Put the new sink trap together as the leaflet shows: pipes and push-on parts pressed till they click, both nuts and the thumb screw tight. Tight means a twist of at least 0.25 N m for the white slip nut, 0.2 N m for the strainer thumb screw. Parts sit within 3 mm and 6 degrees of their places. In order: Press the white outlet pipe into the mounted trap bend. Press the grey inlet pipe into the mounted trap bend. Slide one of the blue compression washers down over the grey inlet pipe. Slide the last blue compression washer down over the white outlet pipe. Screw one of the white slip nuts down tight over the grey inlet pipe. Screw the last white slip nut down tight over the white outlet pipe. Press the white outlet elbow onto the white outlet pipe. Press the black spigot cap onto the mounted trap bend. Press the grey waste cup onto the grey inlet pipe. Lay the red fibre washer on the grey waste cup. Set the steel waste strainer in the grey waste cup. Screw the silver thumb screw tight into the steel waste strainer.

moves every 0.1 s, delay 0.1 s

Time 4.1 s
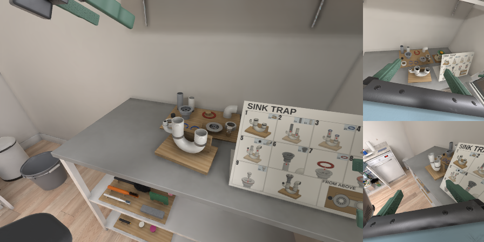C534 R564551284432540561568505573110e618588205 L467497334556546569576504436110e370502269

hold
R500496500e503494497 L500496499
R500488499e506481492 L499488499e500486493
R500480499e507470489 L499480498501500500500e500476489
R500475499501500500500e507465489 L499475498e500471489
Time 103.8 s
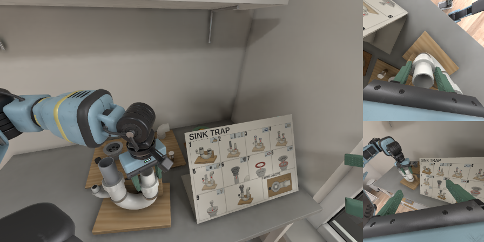C534 R567553289432540561568504573110e625583202 L474600321501600501414501449058e397541319

L500501501499556501500e501499501
L500501501499556501500
L500501501500556501500
L501501501500556501500
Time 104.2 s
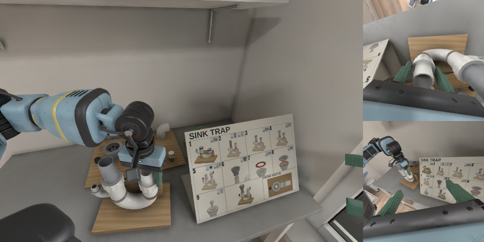C534 R567552289432540561568505573110e625582202 L474599321501600500404501529058e397540318

L501501501500555501500e504500502
L501501500500552501500
L501500500500533501500
L501500500501513501500
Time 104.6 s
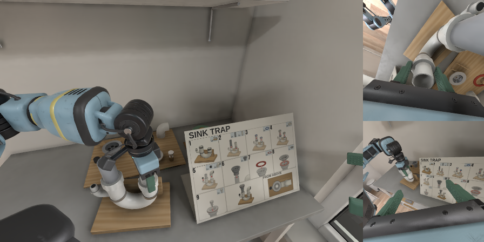C534 R566551288432540561568505573110e625582203 L474598320501600500455501589058e397540318

hold
hold
L501500500501500501514
hold
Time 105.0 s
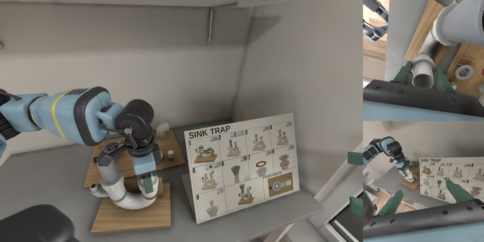C534 R566551288432540561568505573110e625581203 L474598320501600499466501594058e397540318

hold
hold
L499500500500496500500
L499500500500477500500e499497499
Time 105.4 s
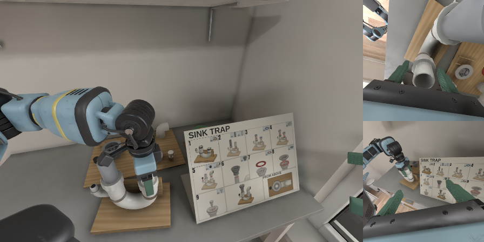C534 R566551288432540561568505573110e625581203 L474598320500600500466500594072e397540318

L500500500500456500500
L500500500501446500500
L500501500501445500500e500499500
L500500500501444500500
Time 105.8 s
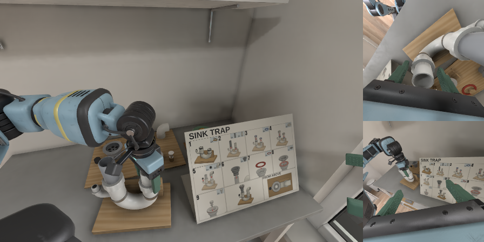C534 R567552289432540561568505573110e625582202 L474599321500600500422500562072e397541319

L500500500500444500500
L500500500500445500500e500498500
L500500500500444500500
L500500500501444500500
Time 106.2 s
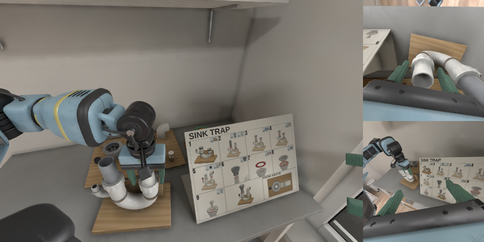C534 R567552289432540561568505573110e625582202 L474599321499600500401499483072e398540318

L500500500501444500500e500498500
L500500500501445500500
L500500500501445500500
L500499500501444500500e498497499
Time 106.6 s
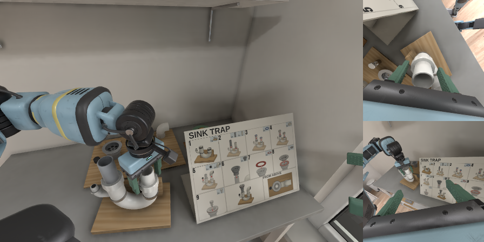C534 R567551288432540561568505573110e625582203 L474598320500600500446500416072e397539318

L499500500500445500500
L500500500500445499500
L500503500500444500500e499499500
L500499500501444500500
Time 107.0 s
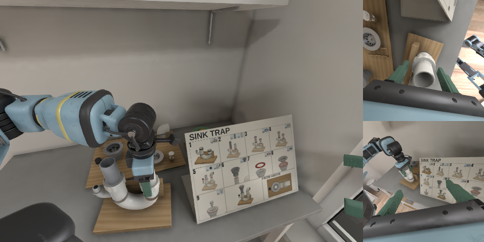C534 R567554289432540561568505573110e625583202 L474601321500600500526500403072e397541319

L500499500501445500500
L500500500500445500500
L500500500500444500500e500497500
L500500500500444500500
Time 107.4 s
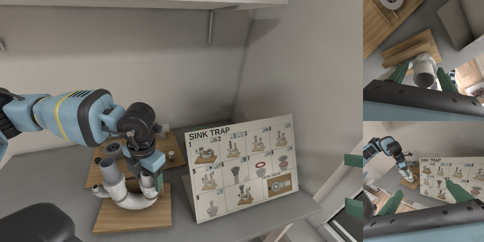C534 R567553289432540561568505573110e625583202 L474600321500600500589500455072e397540319

L500500500501444500500
L500500500501444501500e501499501
L500500500500445500500
L500500500500444500500e501498500
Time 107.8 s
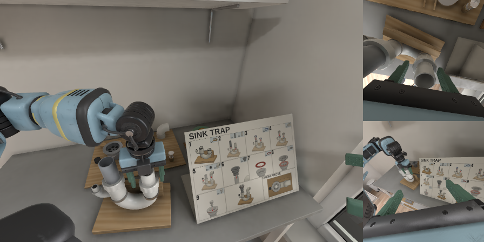C534 R567552289432540561568505573110e625582202 L474599321500600500593500536072e397538318

L500500500500448500500
L500500500500468500500
L500500500500488500500
hold
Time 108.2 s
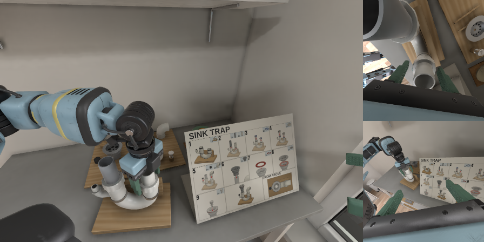C534 R567552289432540561568505573110e625582202 L474599321500600500549500587072e397538318

L500500500500501500460
L500500500500501500460
L500500500500500500460
L500500500500500500490
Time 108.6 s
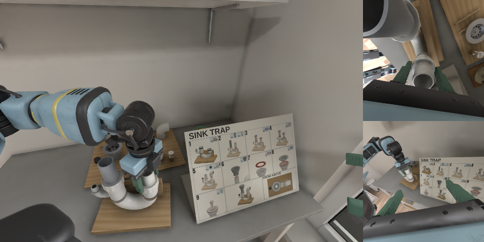C534 R567552289432540561568505573110e625582202 L474599321500600500547500588058e397538318

L500500500500500500490
L500500500500500500490
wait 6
L500500500500523500500
L500500500500547500500e501498500
L500500500500555500500
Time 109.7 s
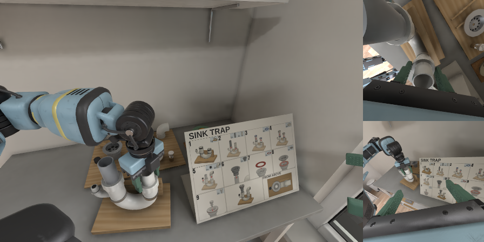C534 R567552289432540561568505573110e625582202 L474599321500600500567500575058e397538318

L500500500500555500500
L499500500499555500500
L499500499499556500500e501500500
L499500499499556500500
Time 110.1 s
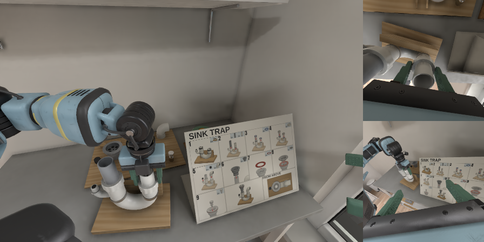C534 R567552289432540561568505573110e625582202 L474599321500600500600500501058e397539318

L500500500499556500500
L499500500499556500500e502500500
L500500500499555500500
L500500500499556500500
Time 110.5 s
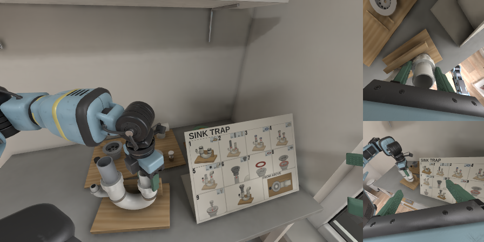C534 R567552289432540561568505573110e625582202 L474599321500600500568500426058e397539318

L500500500499555501500e501500501
L500500500499556501500
L500500501499556500500
L499500501499555500500e501501500
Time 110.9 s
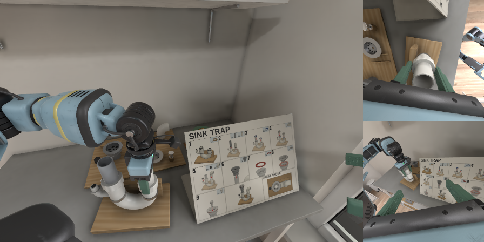C534 R567552289432540561568505573110e625582202 L474600321500600500491500400058e397540318

L499500500499555501500
L500500500499556501500e502499501
L500500500499556501500
L500500500499555501500
